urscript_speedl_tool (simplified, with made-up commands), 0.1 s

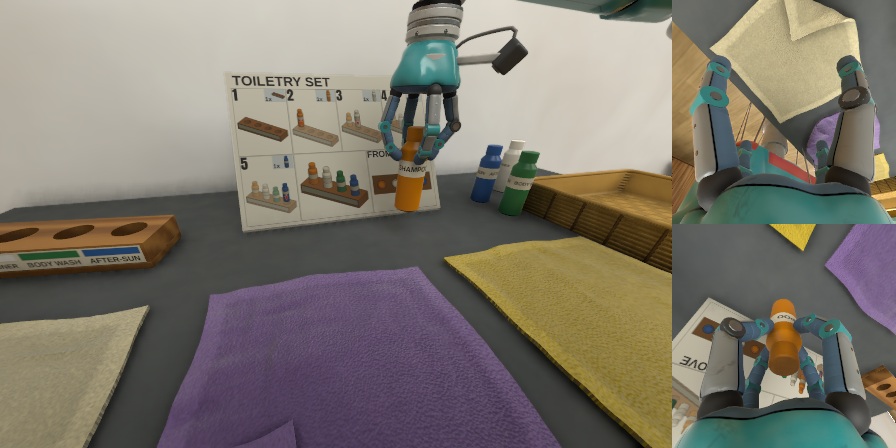R 112 67 351, -1 100 -1, -100 -1 -4, 33, tips 0 -24 122, 23 0 123, 0 22 123, -22 0 123. L -291 19 4, 0 100 -1, -43 1 90, 126, tips 0 73 123, 73 0 123, 0 -73 123, -73 0 123. Base. Head -25 28. Camera 205, 0 46 89, 100 0 0

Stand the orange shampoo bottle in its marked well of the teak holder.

right: speedl(in_tool([-0.006, 0.002, 0.003, 0.00, 0.00, 0.00]), a=5)
right: rq_move(220)
right: set_thumb([0.000, 0.000, 0.000])
right: set_index([0.000, 0.000, 0.000])
right: set_middle([0.000, 0.000, 0.000])
right: set_ring([0.000, 0.000, 0.000])
left: speedl(in_tool([0.000, 0.007, 0.002, 0.00, 0.00, 0.00]), a=5)
left: rq_move(0)
left: set_thumb([0.000, 0.000, 0.000])
left: set_index([0.000, 0.000, 0.000])
left: set_middle([0.000, 0.000, 0.000])
left: set_ring([0.000, 0.000, 0.000])
set_base([-0.008, -0.001, 0.01])
set_head([0.00, 0.00])
